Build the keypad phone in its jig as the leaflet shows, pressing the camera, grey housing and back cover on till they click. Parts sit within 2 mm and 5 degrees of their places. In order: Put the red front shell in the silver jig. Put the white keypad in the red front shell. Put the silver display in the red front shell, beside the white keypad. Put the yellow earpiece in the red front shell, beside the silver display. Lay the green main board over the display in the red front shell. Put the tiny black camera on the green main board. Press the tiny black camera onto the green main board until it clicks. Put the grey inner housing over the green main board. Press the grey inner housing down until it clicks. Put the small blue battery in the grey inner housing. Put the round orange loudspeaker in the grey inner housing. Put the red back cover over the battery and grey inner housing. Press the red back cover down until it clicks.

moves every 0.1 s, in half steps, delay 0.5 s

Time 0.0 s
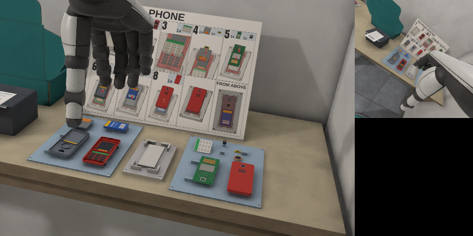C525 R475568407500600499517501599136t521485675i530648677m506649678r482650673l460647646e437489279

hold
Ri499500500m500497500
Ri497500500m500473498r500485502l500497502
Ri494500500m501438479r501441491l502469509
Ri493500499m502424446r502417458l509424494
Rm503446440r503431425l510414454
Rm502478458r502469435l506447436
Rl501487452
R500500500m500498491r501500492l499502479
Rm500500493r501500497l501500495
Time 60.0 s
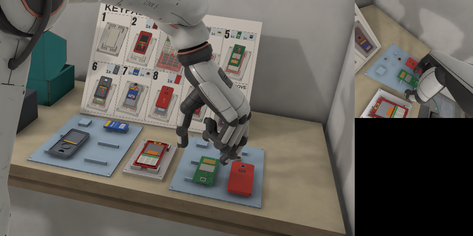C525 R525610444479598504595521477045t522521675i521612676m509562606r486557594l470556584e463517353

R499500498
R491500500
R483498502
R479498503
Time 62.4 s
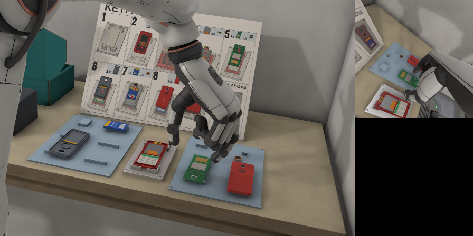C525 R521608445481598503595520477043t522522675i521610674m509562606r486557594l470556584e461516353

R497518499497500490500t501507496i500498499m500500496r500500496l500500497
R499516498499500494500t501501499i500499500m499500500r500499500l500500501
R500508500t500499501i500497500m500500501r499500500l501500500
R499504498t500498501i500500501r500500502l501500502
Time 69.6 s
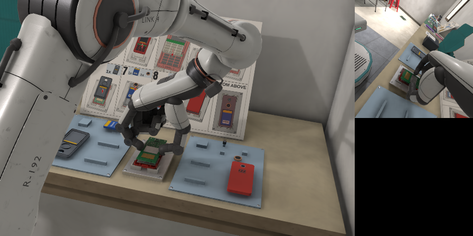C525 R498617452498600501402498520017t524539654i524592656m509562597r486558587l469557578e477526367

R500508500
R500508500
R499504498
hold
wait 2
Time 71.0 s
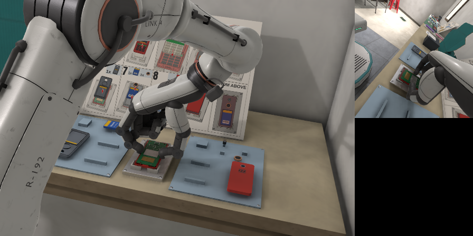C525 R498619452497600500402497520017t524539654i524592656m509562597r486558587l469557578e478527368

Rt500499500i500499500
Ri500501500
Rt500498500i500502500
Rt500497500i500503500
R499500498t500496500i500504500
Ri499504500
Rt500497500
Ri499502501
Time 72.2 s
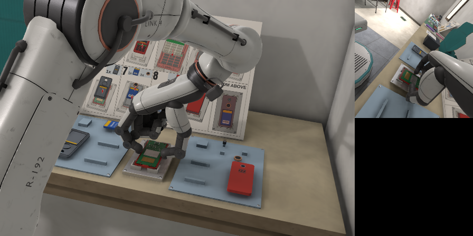C525 R498619452498600500402498520023t523535654i524596656m509562597r486558587l469557578e478527368

R513478500t501502500i500501500m500499505r500500503l500500502
R515484499t501503500m500499506l501498504
R510490497m500500506r500500503l501498504
R505496497r499500503l501499503
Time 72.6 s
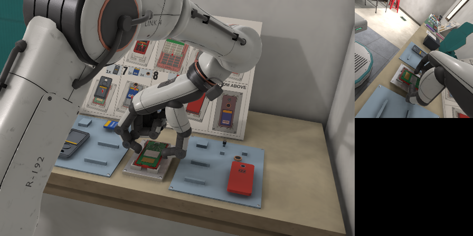C525 R498618452498600500402498520025t523533654i524596656m509562597r486558587l469557578e478527368

Rm500500502r499500503l500500502
Rr500499502
Rm500500501r500499502
hold
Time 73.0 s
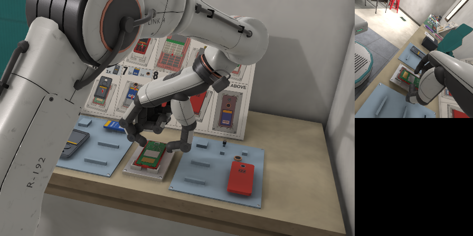C525 R501615453497600500402497520023t524535655i524597656m509561603r486558590l470555582e479527368

hold
R505484502500510500500t501506500i501495500
R514470506500522500500t501511500i501489500
R523460511500542500500t500511500i501488500
R530460516500560500500t500508500i500494500
R530470516502570499500i501495500
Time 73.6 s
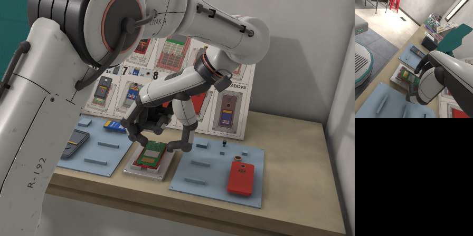C525 R501615453497600500402498520023t524536655i524597656m509562605r486557593l469555584e479527368

R527486514504574498500t500493500i500499500
R524494513503576496500t500495499i501496499m500500497r500500497l501501498
R524496513503578496500t500501500i500498500m500500501r500500501l501500500
R522498514503576496500t500503499m500500501r500500501
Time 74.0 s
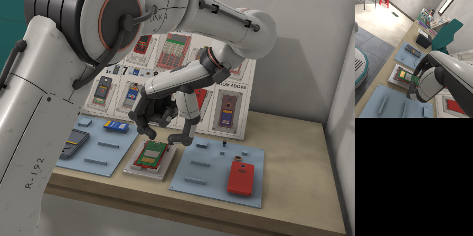C525 R505609455497600499410498543007t524546655i525587657m509562605r486557594l469555584e478524363

R522498514503576496500t500504499i500498499m500500499r500501498l500500499
R520496510503568496500t500504500i500499500m500501501r500500501l500500501
R518496509503558496500t500502500i500498499m500501500r500500499l501500500
R516498510502554495500t500501500m500500497r500500498l501501498
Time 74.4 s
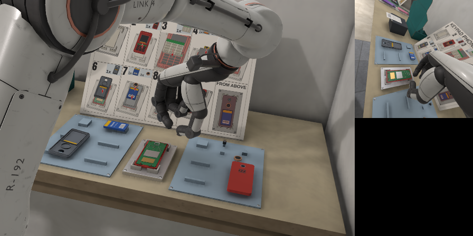C525 R511606458498600500446499584008t524543654i526584656m509562603r486557592l470556583e471518353

R513500509500550496500t500499500i499500500m500500501r500500501l500500501
R512498507501546497500t500501500i500499500m500500501r499500500l500501500
R512498507501544497500t500501501i500501501m500500503r500500502l500500502
R512498507500544496500
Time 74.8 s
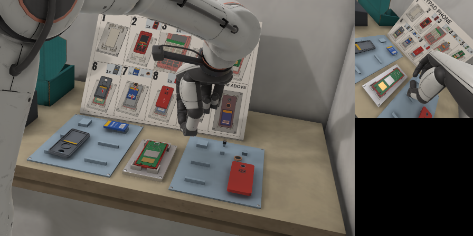C525 R516606461498600500497500600002t524549654i526583656m509562604r486557593l470555584e464515347

R513498509500544496500
R513498509501544497500
R515500508499546498500
R515500508498552496500
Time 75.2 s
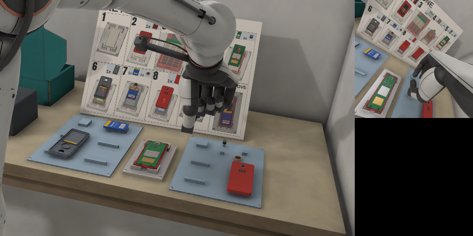C525 R520606463499600501534500594002t524549654i526582656m509562604r485557593l470556584e461514345

R519498511498556496500
R520498513498562496500
R522500514498570496500
R525500515496574497500
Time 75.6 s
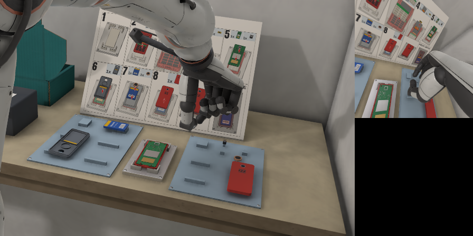C525 R522606465499600501563500577001t525550655i526583657m509562605r486557594l470556584e460515347

R528502515497574499500
R528518517497570499500
R531536518496562497500
R525542515496544497500
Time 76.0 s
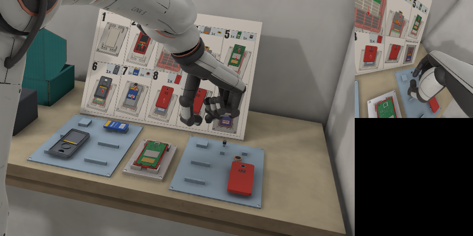C525 R527606468500600500591500542001t525550655i526583657m509562605r486557594l470556584e462518357

R518536509497526499500
R511522504500512500500
R505510502500504500500
R503502501
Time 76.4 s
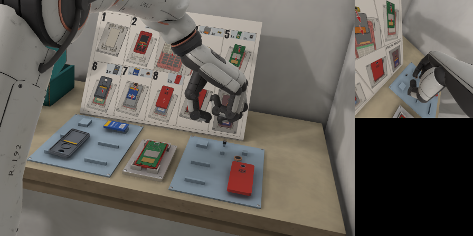C525 R533608472500600499599500489001t525550655i526583657m509562605r486557594l470556584e467528376

hold
hold
hold
hold
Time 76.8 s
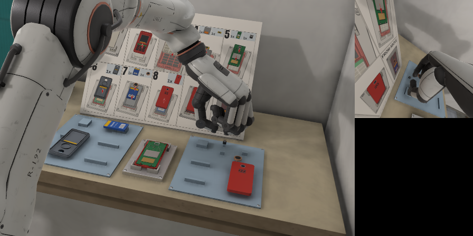C525 R537615474500600498596499472001t525550655i526583657m509562605r486557594l470556584e469534383

R504504500502508499500
R509508500502516499500
R514514502502520499500
R517514503502522499500
R512516501500516500500
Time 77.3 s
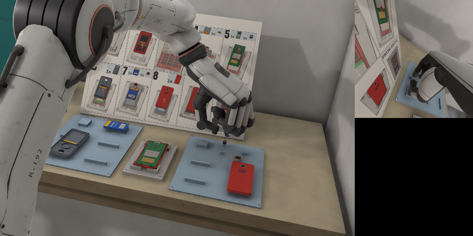C525 R537615474501600498596499472001t525550655i526583657m509562605r486557594l470556584e469534383

R504514500500508500500
R502508499
R501504497
hold
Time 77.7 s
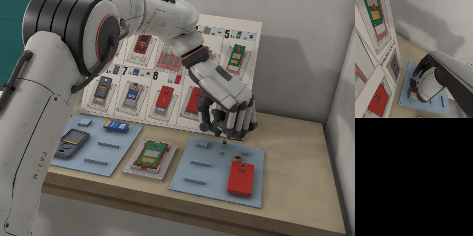C525 R540618475501600499591499458001t525550655i526583657m509562605r486557594l470556584e472539388

R499500498
hold
hold
Rt500505500i501495500
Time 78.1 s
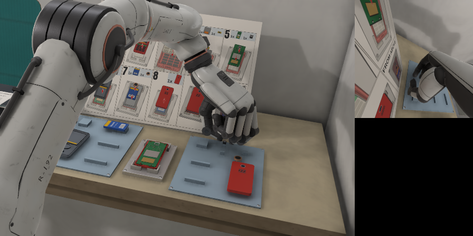C525 R540621475501600499589498455001t525550655i526583657m509562605r486557594l470556584e473541389

hold
Rt500505500i500495500
Rt500504500i500495500
Rt500499499i500499499
Rt500501498i500497498m500500499r500500499l501500499
Rt501504497i501495496m500500495r500500496l501500496
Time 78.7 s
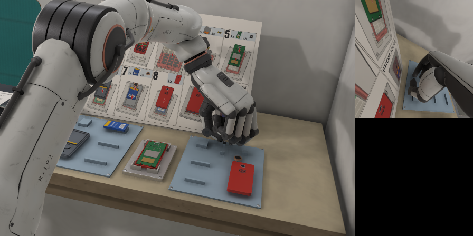C525 R540621475501600499589498455000t525553655i527579657m509562605r486557594l470556584e473541389

Rt501506497i501495497
R499494498t501504498i501497498m500500495r500500496l501501496
R499486498t500502499i500498499m500500495r500500496l501501496
R499484498r500500496
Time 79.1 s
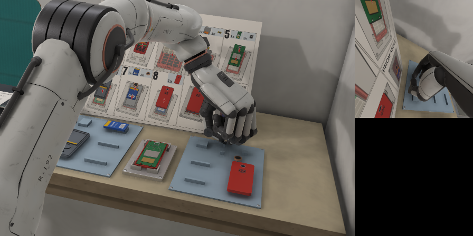C525 R540621475501600499589498455000t524554655i526578657m509562605r486557593l470556584e473541389

R499488498m500500496r500501497l500501497
Rm500501498r499502498
hold
R501496497
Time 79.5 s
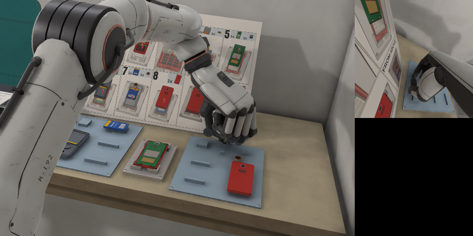C525 R540620475501600499589498455000t525554654i526578657m509562598r486557588l470557579e473541389

hold
hold
hold
R495486498500498500500
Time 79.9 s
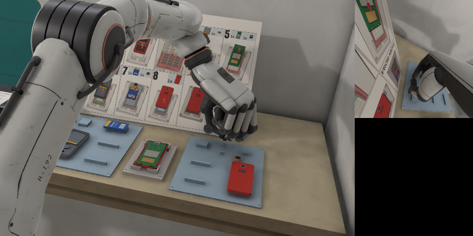C525 R540619475501600499589498455000t524554654i526577657m509563595r486558585l470558576e472541389

R487470495500492500500
R473450491500478500500
R461442488500462500500
R451452486500446500500t500503499i500497499m500500499r500501499
R449476483500436500500t501504498i501497498m500500498r500501498l500500499
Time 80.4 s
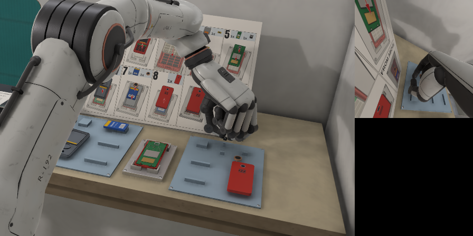C525 R540618475501600499589498455000t524554654i526578657m509563595r486559585l470558576e472540389

R449490483500430500500i501496498m500501496r500501497l500501498
R450496484500428500500t501505498r500501497l500501497
R448498485501426502500i501495497m500501497r500501497
R450498484501428502500r500502498
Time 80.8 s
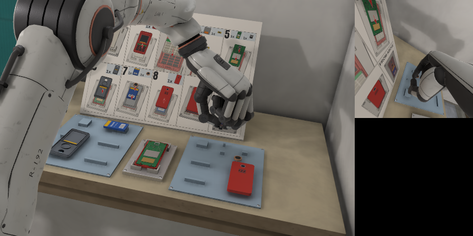C525 R534608473501600499597498476000t524554654i526577657m509563595r486559585l470558576e466529377

R454498483503430501500t501506497i501494497r499501498
R454500483501432502500m500500499
R457502485501440502500
R463504489502446504500
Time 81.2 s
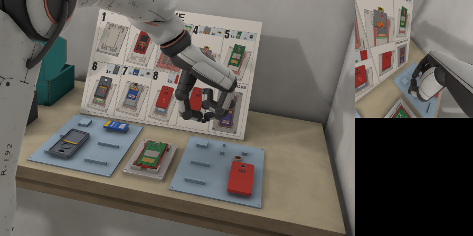C525 R523606470502600499596499529000t525554654i526577657m509564591r486560581l469559574e460518358

R465508488502450504500
R465524488502456504500
R463540487501464502500
R471542492501476502500
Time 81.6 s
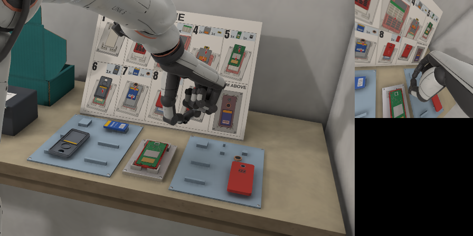C525 R512606467502600499568499573000t525554654i527577657m509564589r485561580l469559573e457514345

R482530495502488504500
R491518495
R496508497t500505498i500495498r500501499l500501499
R499502498t500503499i500497499m500500501r500501500l501500500
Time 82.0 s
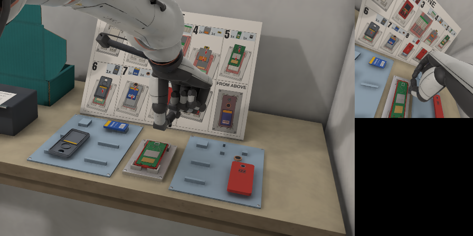C525 R504610465502600500538499592000t525554654i527577657m509564589r485561580l469559573e456513341

Ri500498499m500499503r500500502l501499502
Rm500499504r500499503
Rm500499504r500499503l501499503
Rr500499502
